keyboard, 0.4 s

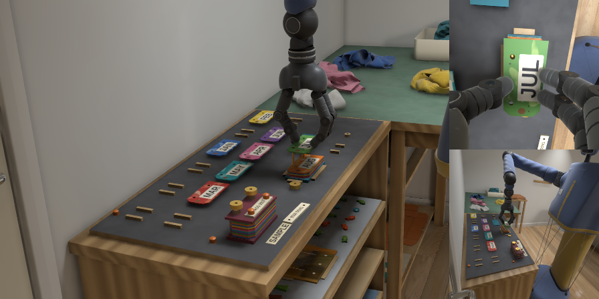R 155 513 1406, 2 100 0, 89 -2 -45, 30, tips 0 -25 176, 15 28 178, -15 28 178. Base. Camera 617, -2 36 93, 100 6 0

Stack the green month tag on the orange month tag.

> f8 x15
